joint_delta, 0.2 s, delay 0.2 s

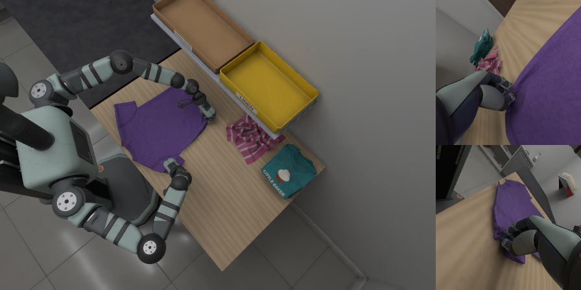R joints 91 56 82 111 55 -27 -133, 391 -154 832, -2 4 -100, -23 97 4, 0, tips 14 39 101, 19 49 105, 4 48 104, -11 45 102. L joints 102 8 40 57 6 -29 -72, 645 27 831, 5 -3 -100, -47 88 -5, 0, tips 16 -40 101, 21 -50 105, 3 -47 104, -11 -45 102. Torso joints 668. Base. Camera 434 -453 1963, 17 28 -95, 92 -38 6

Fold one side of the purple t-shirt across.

R498498498497500502498500t502518490i498483493m500494497r500499500 L495498498495502497499500t501482490i496519493m501506497r500501500 B500500500
